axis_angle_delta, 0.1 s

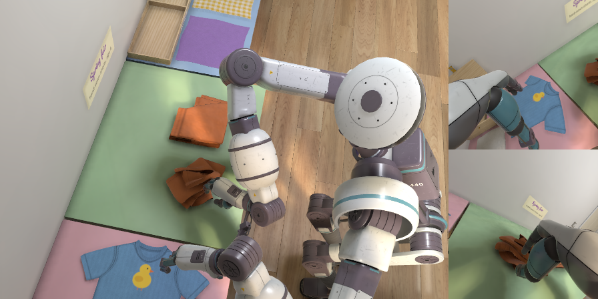R 577 111 820, 39 -22 -89, 77 -45 45, 16, tips 21 33 153, 23 83 155, 9 54 93. L 570 441 1023, 0 0 -100, -100 0 0, 119, tips 21 14 152, 30 -130 154, 6 -130 154. Base. Camera 481 874 2389, 5 -52 -85, -98 -19 6

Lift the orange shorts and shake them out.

right position: 0.0 -0.1 -1.1; rotation: 0.09 -0.09 0.99 0.1; gripper: 1.6; thumb: 0.0 0.0 0.0; index: 0.0 0.1 0.0; middle: 0.0 0.0 0.0
left position: 0.0 0.0 0.0
base: 0.0 0.0 0.0
